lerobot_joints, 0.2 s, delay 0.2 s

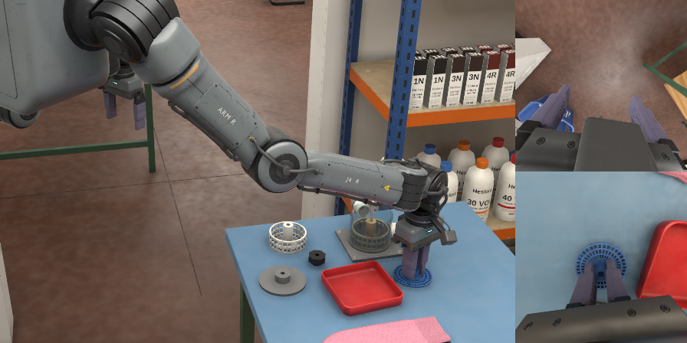R joints 28 21 23 41 -24 -74 -82, 511 -535 19, 0 0 -100, -96 27 0, 19. L joints 15 3 5 84 8 -99 -14, 515 312 110, 0 0 -100, 0 -100 0, 94. Torso joints 618. Base. Camera -739 -1063 975, 70 53 -49, 61 -79 2
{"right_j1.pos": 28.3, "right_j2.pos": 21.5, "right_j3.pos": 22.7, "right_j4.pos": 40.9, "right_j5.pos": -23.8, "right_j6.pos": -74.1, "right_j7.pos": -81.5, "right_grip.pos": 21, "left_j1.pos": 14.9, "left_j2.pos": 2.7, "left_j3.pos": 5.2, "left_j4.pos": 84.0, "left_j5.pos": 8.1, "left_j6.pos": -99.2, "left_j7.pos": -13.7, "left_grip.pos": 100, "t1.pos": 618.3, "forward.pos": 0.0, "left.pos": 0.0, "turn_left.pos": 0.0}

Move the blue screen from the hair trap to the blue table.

{"right_j1.pos": 28.6, "right_j2.pos": 21.6, "right_j3.pos": 22.1, "right_j4.pos": 39.9, "right_j5.pos": -23.4, "right_j6.pos": -73.1, "right_j7.pos": -81.7, "right_grip.pos": 40, "left_j1.pos": 14.9, "left_j2.pos": 2.7, "left_j3.pos": 5.3, "left_j4.pos": 84.1, "left_j5.pos": 8.1, "left_j6.pos": -99.2, "left_j7.pos": -13.7, "left_grip.pos": 100, "t1.pos": 618.2, "forward.pos": -0.1, "left.pos": 0.0, "turn_left.pos": 0.0}
